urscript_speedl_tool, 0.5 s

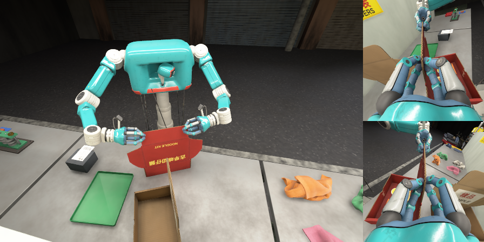R -190 531 556, 97 20 17, 6 45 -89, 2, tips 0 -7 123, 11 0 123, 0 9 123, -8 0 123. L 11 534 603, -94 19 -28, -34 -46 82, 1, tips 0 7 122, 9 0 124, 0 -8 123, -8 0 124. Base. Camera 1619, -1 62 78, 100 1 0

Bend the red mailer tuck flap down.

speedl(in_tool([-0.076, -0.031, 0.005, -0.23, 0.24, -1.50]), a=5) # right
rq_move(255) # right
set_thumb([0.000, 0.029, -0.029]) # right
set_index([-0.040, 0.000, -0.044]) # right
set_middle([0.000, -0.040, -0.045]) # right
set_ring([0.039, 0.000, -0.047]) # right
speedl(in_tool([-0.076, 0.032, 0.006, 0.22, 0.23, 1.50]), a=5) # left
rq_move(255) # left
set_thumb([0.000, -0.018, -0.016]) # left
set_index([-0.025, 0.000, -0.036]) # left
set_middle([0.000, 0.027, -0.031]) # left
set_ring([0.026, 0.000, -0.034]) # left
set_base([0.000, 0.000, 0.000])
